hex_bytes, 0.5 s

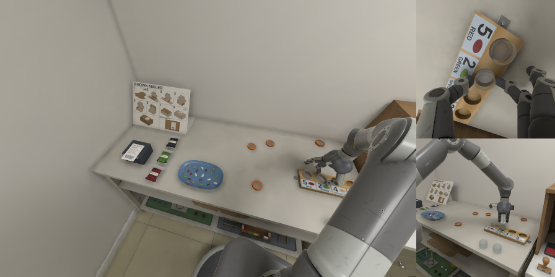R 604 718 402, 0 100 0, -17 0 98, 45, tips 0 -37 176, 30 95 177, 0 31 178, -30 95 177. Base. Camera 763, 0 73 68, 100 0 0

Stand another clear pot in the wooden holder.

86E7206B480080080094B80079F8018008EA7808008948058008EA780800800800
